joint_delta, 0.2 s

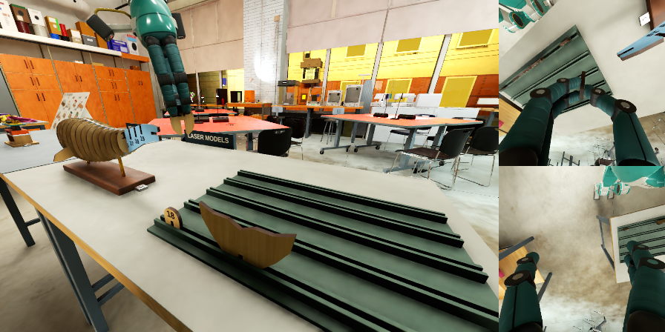R joints 19 147 19 88 -30 109 111, 291 -329 1333, 1 0 -100, 0 100 0, 126, tips 0 -75 146, 12 74 147, -12 74 147. L joints 137 113 -118 123 -72 80 99, 351 380 1052, 12 -12 -99, 41 91 -6, 0, tips 0 9 145, 12 -8 146, -12 -8 146. Torso joints 472. Base. Head 41 20. Camera 177 62 1064, 71 62 -34, 66 -75 0

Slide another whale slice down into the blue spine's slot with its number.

L495568548452480582561500t500476485i500519490m500519491 B500500500 E500500
